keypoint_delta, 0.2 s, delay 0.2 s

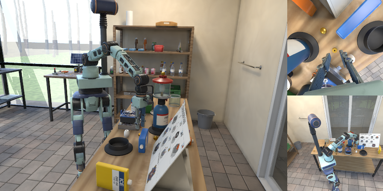R -8 495 1140, -1 100 0, -62 0 -79, 37. Base. Camera 573, 1 26 97, 100 -3 0

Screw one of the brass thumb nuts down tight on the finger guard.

R499505500502499499502499498
